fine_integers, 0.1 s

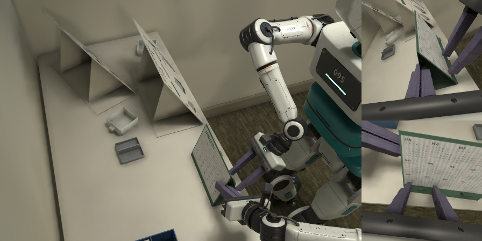R 477 65 48, 64 -3 -77, -4 -100 0, 52. L 548 91 87, 12 -87 -48, -95 4 -32, 1. Camera 851 598 1033, -22 -63 -74, -94 33 0
47650,6518,4802,29443,-612,10575,5188,54774,9083,8728,14527,-18216,11948,124

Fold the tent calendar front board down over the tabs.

47990,6303,4892,29303,-785,10724,5189,54047,8858,8414,14329,-18195,11630,0
